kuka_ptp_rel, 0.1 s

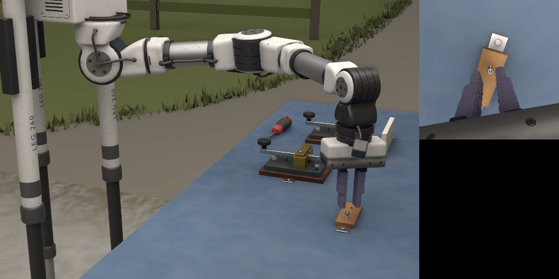R joints -23 96 95 63 83 88 14, 883 -94 897, 0 0 -100, -81 -59 0, 18. Torso joints 611. Base. Camera 1183 -1183 1375, -46 83 -31, 87 49 0

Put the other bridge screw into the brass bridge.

PTP_REL {A1 -0.06, A2 -0.14, A3 0.07, A4 0.29, A5 0.10, A6 -0.17, A7 -0.22}
